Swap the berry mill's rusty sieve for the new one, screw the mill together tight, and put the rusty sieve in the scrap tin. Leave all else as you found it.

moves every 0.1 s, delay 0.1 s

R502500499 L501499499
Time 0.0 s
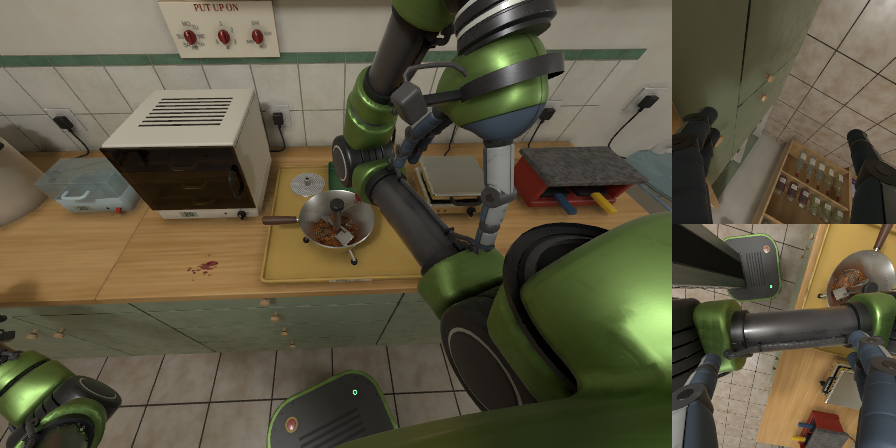C552 R530556305500600500462501592126t500425646i512574647m488574647e511579352 L293666281455588518530533411126t500575645i512426647m488426647e386638250

R502499499 L501497500
R502496499e500498500 L501495500e499496501
R501492499e500494500 L501491500e500492501
R501488499e500490500 L501486499e500487501
R502483499e500486500 L501482499e500482500
R502479499e500481500 L501478499e500478500
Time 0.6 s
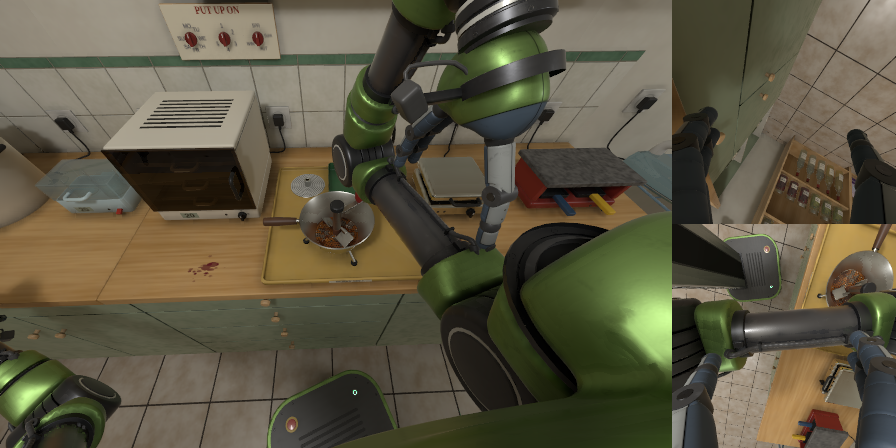C552 R529555304500600499462501592126t500425646i512574647m488574647e511578351 L292666281455588518530533411126t500575645i512426647m488426647e385637250

R502475499e500477500 L501474499e500475501
R502471500e500473500 L501470499e499473501
R502469500e500471500 L501467500e499472501
R502470499e500472500 L501468500e499472501
R502473499e500474500 L502471500e500473501
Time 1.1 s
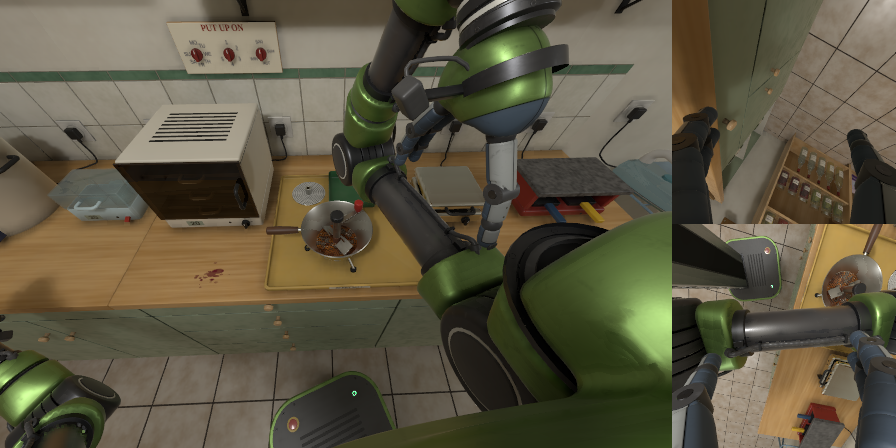C552 R530554305501600500462501592126t500425646i512574647m488574647e511576352 L292664281455588518530533411126t500575645i512426647m488426647e385636251

R501474499e500476500 L502473499e500474501
R501474499e500476500 L502474499e500474501
R502474499e500476500 L501473499e500474501
R502475499e500477500 L501474499e500474501
R502474499e500476500 L501473499e499474501
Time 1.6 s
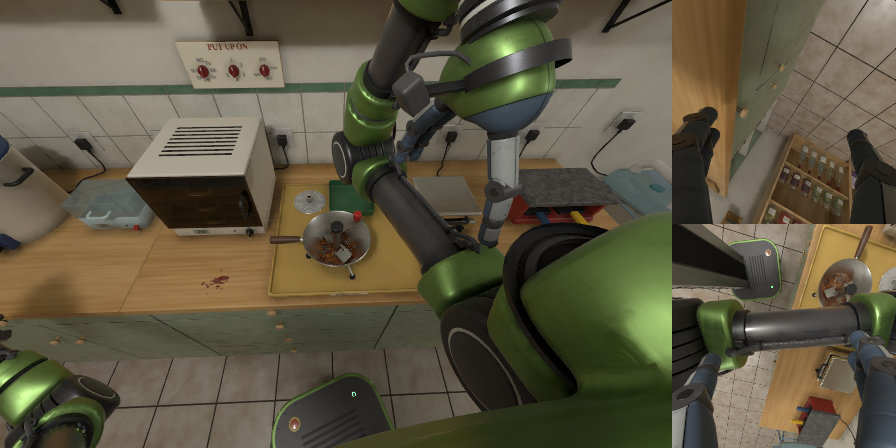C552 R530554304500600499462501592126t500425646i512574647m488574647e511576352 L292664281455588518530533411126t500575645i512426647m488426647e385636251

R502475499e500477500 L501474500e500474501
R502475499e500477500 L501474500e500474501
R502476499e500478500 L502474500e500474501
R502475500e500478500 L502474499e500474501
R502474500e500476500 L502472499e500473501
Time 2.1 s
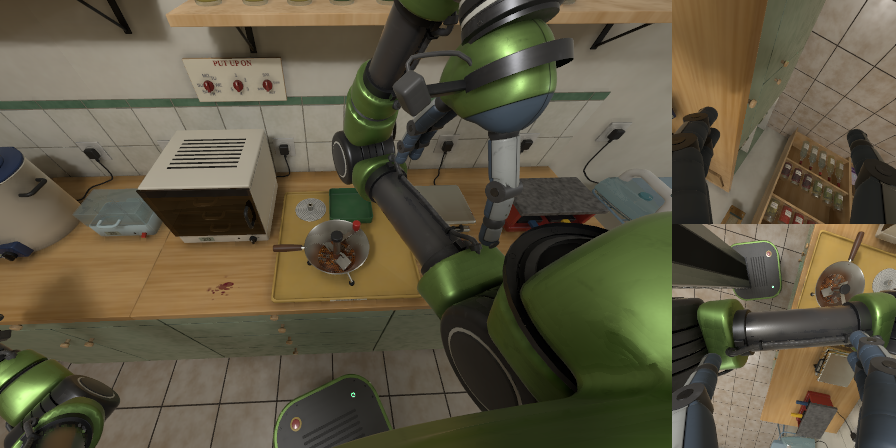C552 R530554304500600500462501592126t500425646i512574647m488574647e511576352 L292664281455588518530533411126t500575645i512426647m488426647e385636251

R502473499e500476500 L501472499e500473501
R502474499e500476500 L501473499e499473501
R502475499e500477500 L501474499e500474501
R501475499e500477500 L501474500e500474501
R502475499e500477500 L502474500e500474501
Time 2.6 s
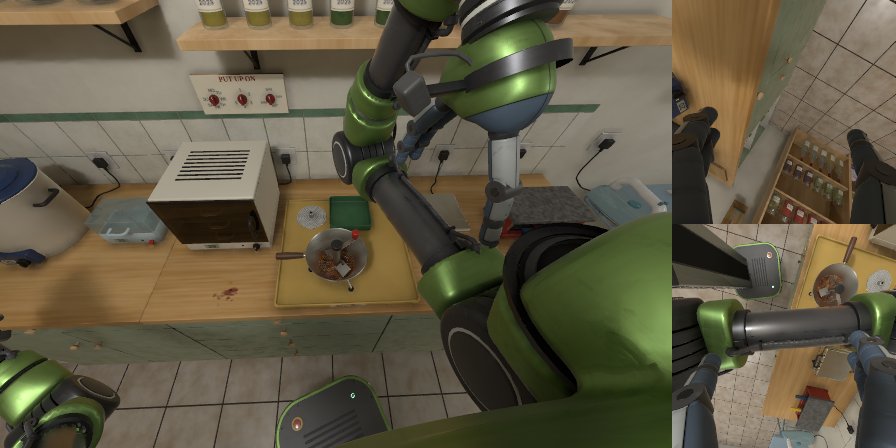C552 R530554304500600500462501592126t500425646i512574647m488574647e511576352 L292664281455588518530533411126t500575645i512426647m488426647e385636250

R502474499e500476500 L502472500e500473501
R502474499e500476500 L502473499e500473501
R502473499e500475500 L501472499e499473501
R502474499e500477500 L501473499e499474501
R502475499e500478500 L501474499e499474501
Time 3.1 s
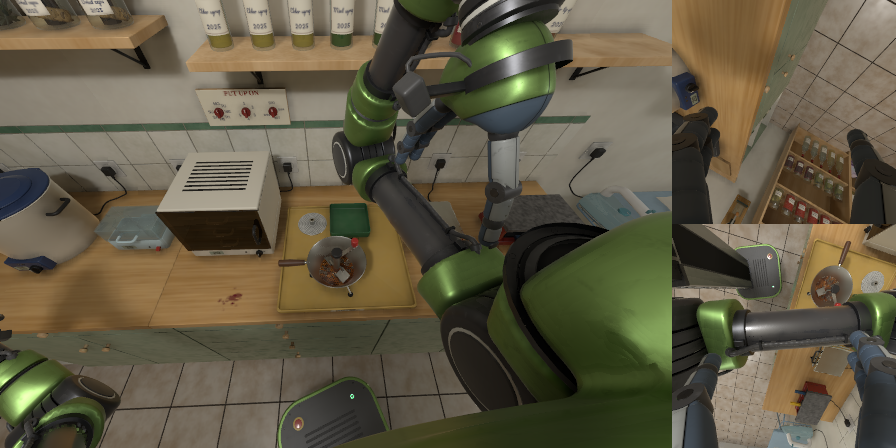C552 R530554304500600500462501592126t500425646i512574647m488574647e511576352 L293664281455588518530533411126t500575645i512426647m488426647e385636250

R502475499e500478500 L501474499e500474501
R502475499e500477500 L502474500e500474501
R502475499e500477500 L502474500e500474501
R502475499e500478500 L502474500e500474501
R502475499e500477500 L501473499e500473501
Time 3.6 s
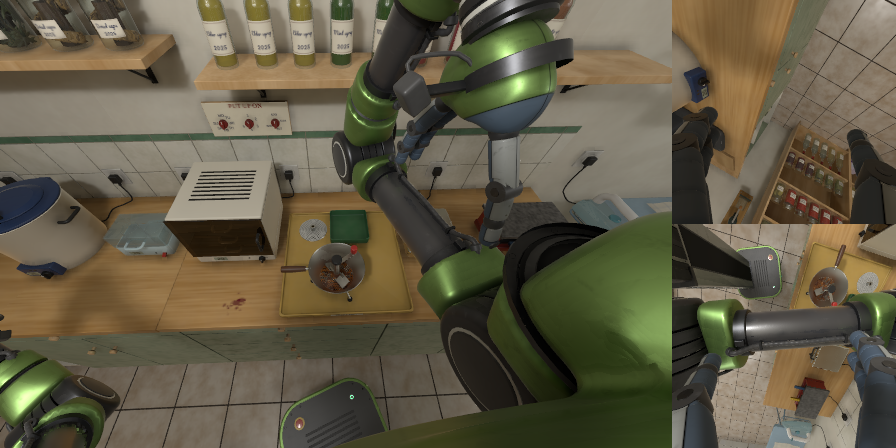C552 R530554304500600500462501592126t500425646i512574647m488574647e512576352 L293664281455588518530533411126t500575645i512426647m488426647e385636250

R502474499e500476500 L501472499e499473501
R502474499e500477500 L501473499e499473501
R502474499e500476500 L502473499e500474501
R502475499e500477500 L502474499e500474501
R502476499e500478500 L502475499e500474501
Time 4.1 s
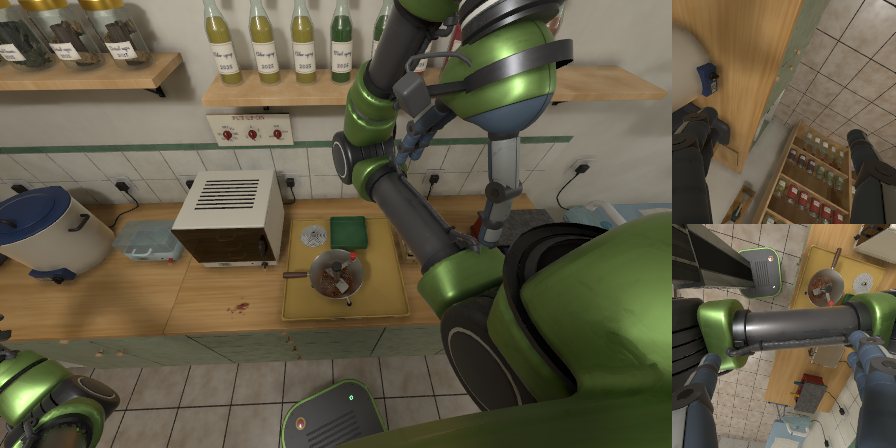C552 R530554304500600500462501592126t500425646i512574647m488574647e512576351 L293664281455588518530533411126t500575645i512426647m488426647e385636250

R502479499e500481499 L502477499e500474501
R502482499e500485499 L502481500e501476501
R502487499 L501485500e500482501
R502491499 L501490500e500489501
hold
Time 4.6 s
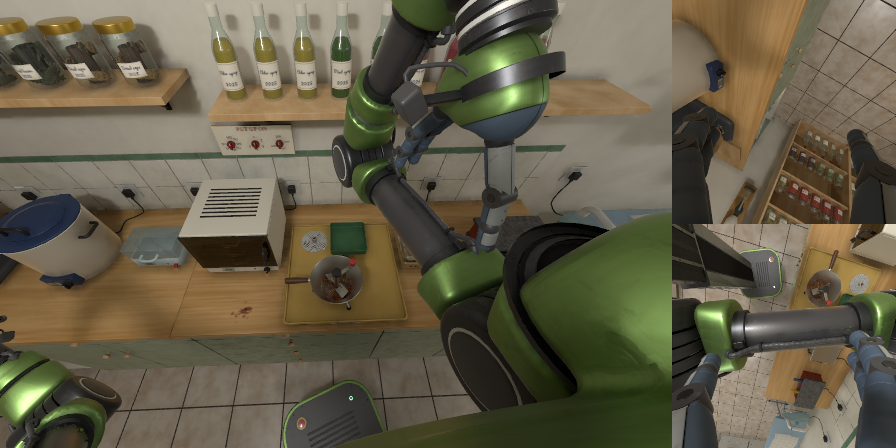C552 R530556304500600499462501592126t500425646i512574647m488574647e511579351 L293666281456588518530533411126t500575645i512426647m488426647e386638250

hold
hold
hold
B502505503
B505517509
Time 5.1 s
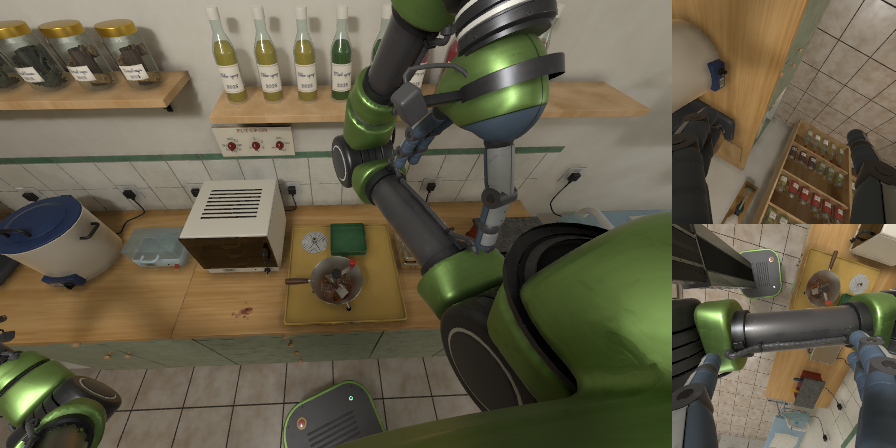C552 R529556304500600500462501592126t500425646i512574647m488574647e511579351 L292666281455588518530533411126t500575645i512426647m488426647e385638250

B509530515
B511537519
B511536518
B508527513
B503512506
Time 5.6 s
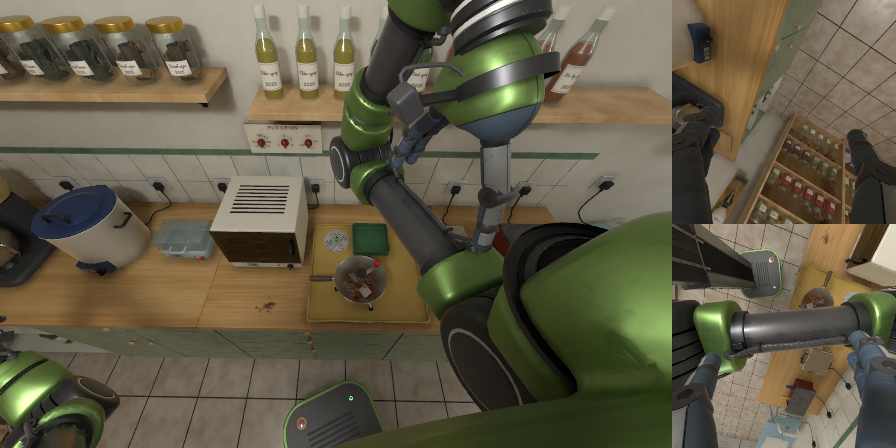C552 R530555304501600499462501592126t500425646i512574647m488574647e515579351 L294668282456588518531533411126t500575645i512426647m488426647e390638250

hold
hold
hold
hold
hold
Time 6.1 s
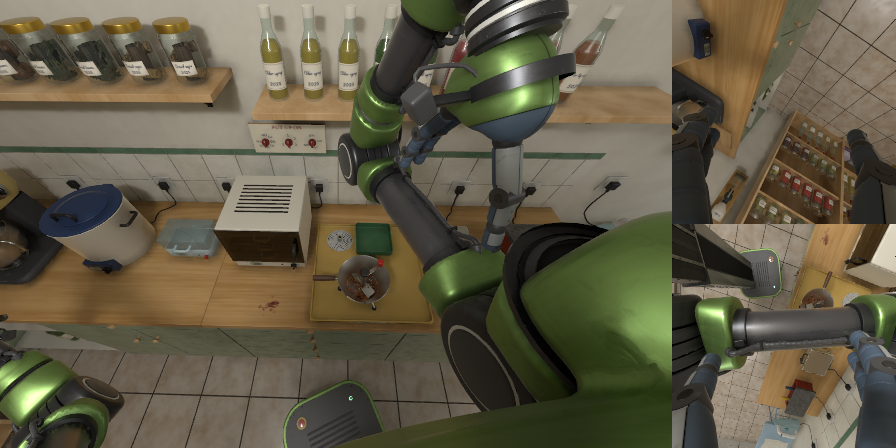C552 R529556304499600500462500592126t500425646i512574647m488574647e508579351 L291664281454587518530534411126t500575645i512426647m488426647e381638250

hold
hold
R503499498
hold
hold
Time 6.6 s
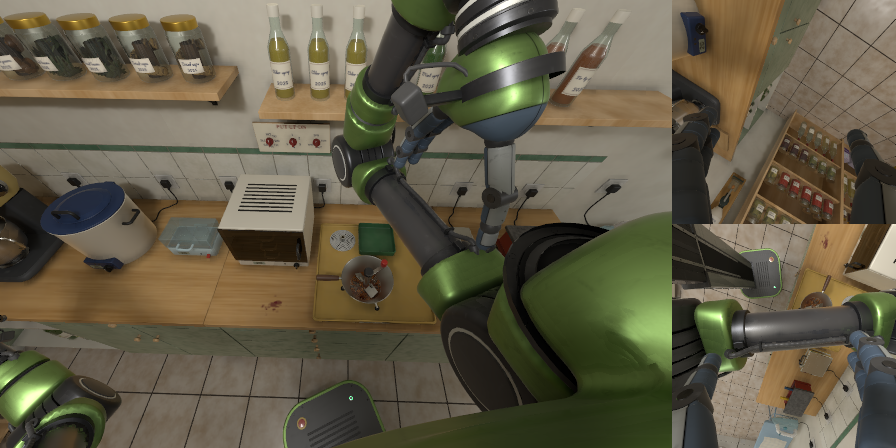C552 R530555304501600500462501592126t500425646i512574647m488574647e514579352 L293666281456588518530533411126t500575645i512426647m488426647e388638250

hold
hold
R499500501498497496500t500508500i500492500m500492500 L495500503501502502500t500491500i500509500m500509500
R503501504497495493500t500512500i500488500m500488500 L494499508502504504500t500488500i500512500m500512500
R508504511495491489500t500511500i500489500m500489500 L496498514504506507500t500488500i500511500m500511500
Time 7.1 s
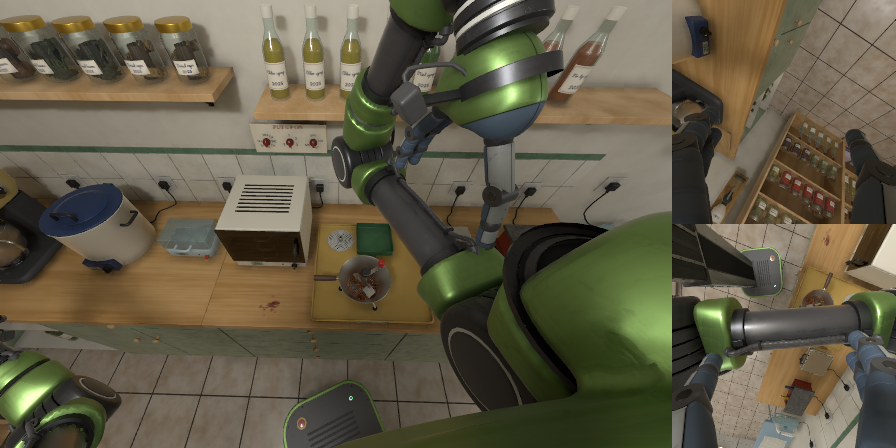C552 R531556305504600498459503591118t500432646i512567647m488567647e511580351 L292666283454587519528535410118t500568646i512433647m488433647e386638250

R511507516494488486500t500510499i500490499m500490499 L502497518505508509500t500489499i500511499m500511499
R512511521494485484500t500511500i500489500m500489500 L515499518505510508500t500489500i500511500m500511500
R510514522495483483500t500511500i500489500m500489500 L528503517506511507500t500489500i500511500m500511500
R507516523496482484500t500512500i500488500m500488500 L537507514506511504500t500488500i500512500m500512500
R505518522498482484500t500511500i500489500m500489500 L541509512506510502500t500488500i500512500m500512500
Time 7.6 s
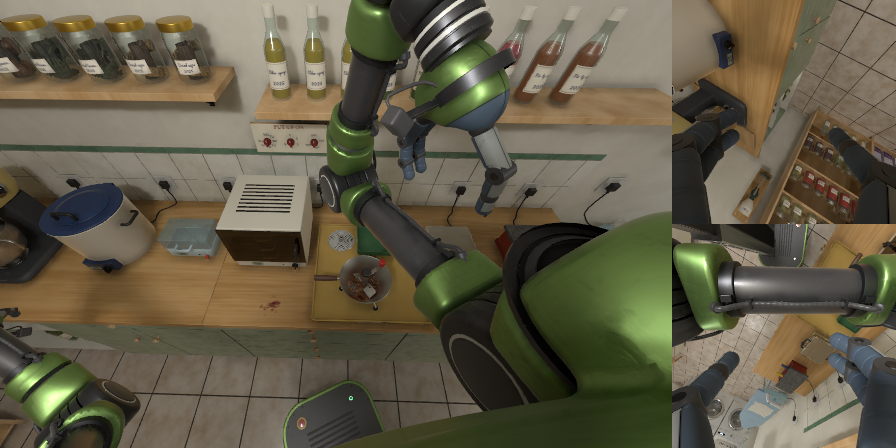C552 R534560313527596493444522580086t500448646i512551647m488551647e503595344 L298666290449580532511544411085t500552646i512449647m488449647e395645248

R504521522499482485500t500511500i500489500m500489500 L543510511506510501500t500489500i500512500m500512500
R503523522500481485500t500511500i500488500m500488500 L545510511506510500500t500488500i500512500m500512500
R503524523501481486500t500512500i500488500m500488500 L546510511506509499500t500488500i500512500m500512500
R503525523501480486500t500504500i500497500m500497500 L546509512506509498500t500491499i500507499m500507499
R502526523502480486500t500516497i500488498m500488498 L546509512505509498500t500498500i500502500m500502500
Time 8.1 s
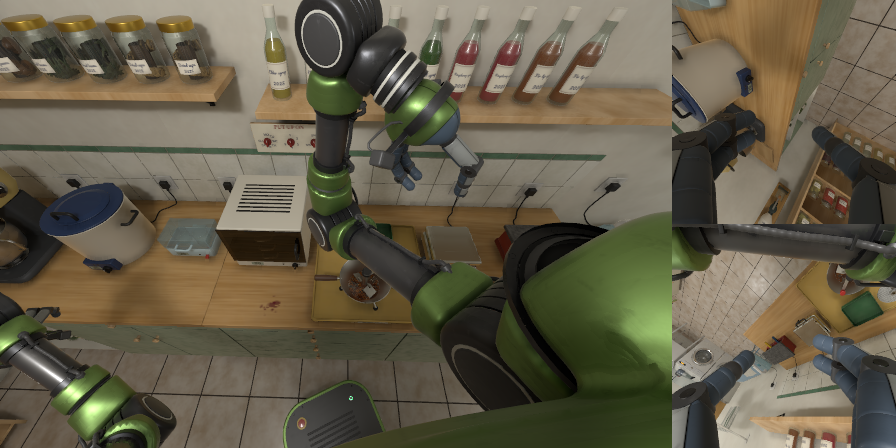C552 R536570324548588503430536562055t500464646i512535647m488535647e498613332 L317671296455576546499551414051t500534646i512466647m488466647e409654243

R500527523502480487500t500502500i500499500m500499500 L545510511505509497500t500493498i500505499m500505499
R498527523503480487500t500515497i500488498m500488498 L545510512505508497500t500482495i500514497m500514497
R497528522503480487500t500497501i500501501m500501501 L545510512505508496500t500495500i500504500m500504500
R496528522503479487500 L545510512505508496500t500504502i500498501m500498501
R496529522502480487500 L545509512505508496500
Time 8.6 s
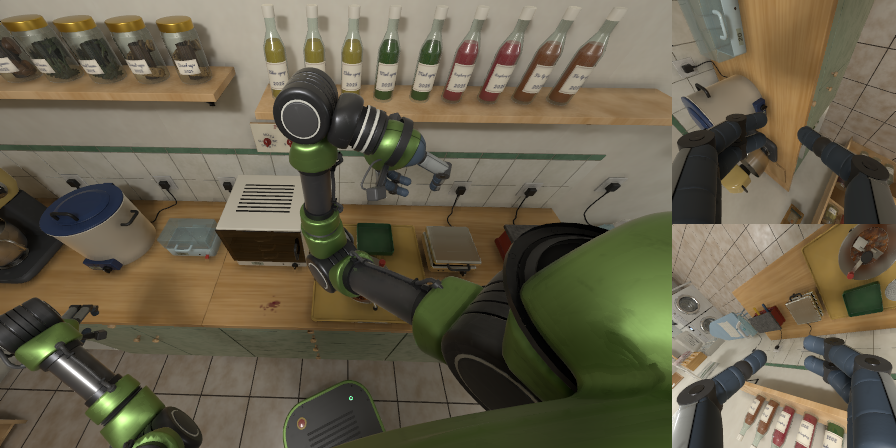C552 R535581335561576522424549541042t500470645i512530647m488530647e499632317 L335676302464575556492557419036t500526644i512473646m488473646e421659238

R495529522502480487500i500502500m500502500 L545509511504508496500
R495530522502480487500 L545509512504508496500t500503500
R494531522502479488500 L545510512504508495500
R493531522502479487500 L544510512504507495500
R492533521502480487500 L544510512505507495500
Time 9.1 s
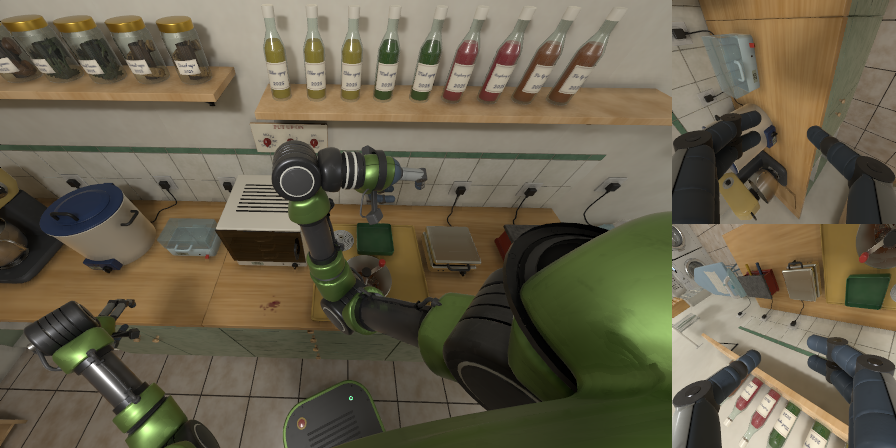C552 R531594345565563543425564520047t500468646i512532647m488532647e508648299 L354680308476573564487563423047t500533646i512469647m488469647e430662233

R492534521502480487500 L544510511505507496500
R493536521502480487500 L545510511505508496500
R494537521502480486500 L545510512505508496500
R495540521502480486500 L545510512505507495500
R497542521501480486500 L545510512505507495500
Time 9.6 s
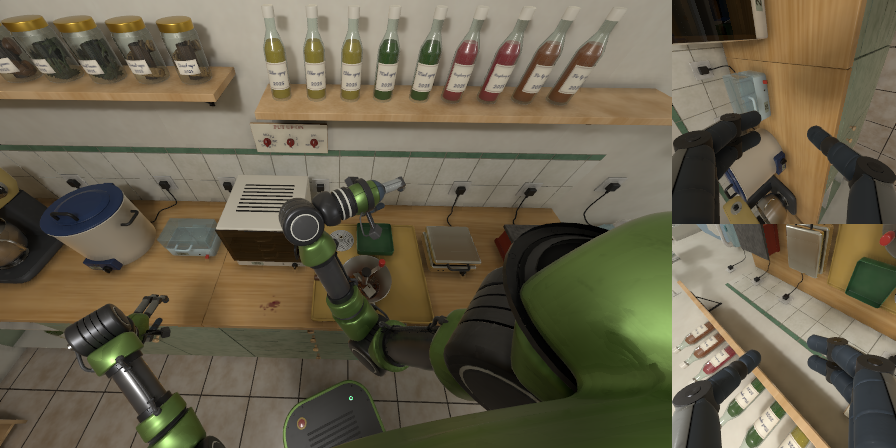C552 R528609356561548563437578501047t500468646i512532647m488532647e526660281 L373685313487569571483569430047t500533645i512469647m488469647e439663226

R498544520501480486500 L544510512504507495500
R500546520501480487500 L544510512504507495500
R501547518501480487500 L544510512504507495500
R503548517501480487500 L544510512504507495500
R504548515501479488500 L544510512504507495500
